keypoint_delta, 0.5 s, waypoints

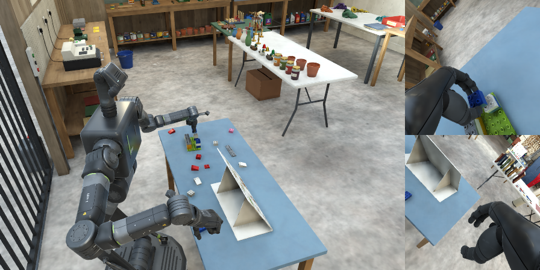R -8 892 701, 0 100 0, 84 0 54, 48, tips 14 15 124, 24 78 125, 6 78 125, -10 40 66, -22 39 60. L -90 1169 1812, 0 100 -1, 16 -1 -99, 25, tips 15 -25 124, 24 -65 125, 6 -65 125, -10 -42 56, -22 -41 51. Base. Camera 1260, -1 56 83, 100 3 0

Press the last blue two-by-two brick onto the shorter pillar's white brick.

R500500499496501498503501503t500500500i500499500m500500500r500500500l500500500 L500513503499501517502500488t504466487i498516494m499518492r500500500l500500500 B500500500
